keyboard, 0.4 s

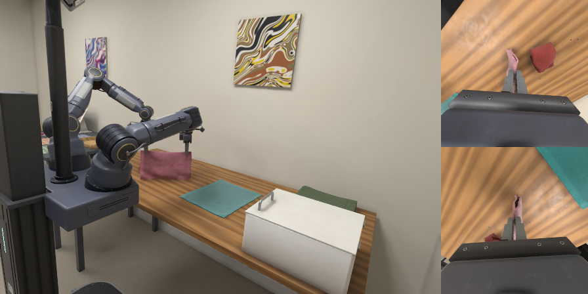R -174 372 1398, 0 99 12, 18 11 -98, 5. L -405 371 1356, -4 99 12, -18 -12 98, 5. Base. Camera 550, 2 23 97, 100 -8 0

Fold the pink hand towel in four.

R> d1 f19 s27 i2 j1 L> d1 f20 s27 i2
